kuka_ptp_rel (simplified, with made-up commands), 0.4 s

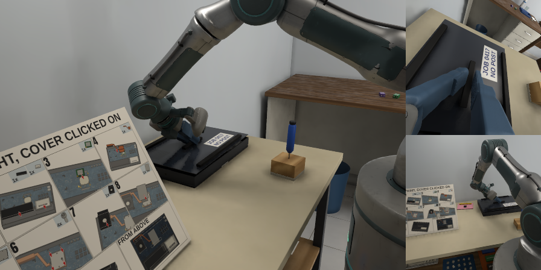R joints -10 58 78 -50 72 -57, 657 -70 63, -9 -75 -65, -99 -2 16, 12. Torso joints 161. Base. Camera 65 802 471, 51 -79 -35, -84 -54 -1

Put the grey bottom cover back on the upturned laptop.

PTP_REL {A1 0.08, A2 0.99, A3 -1.04, A4 0.38, A5 0.60, A6 -0.29}
GRIP(0.0)
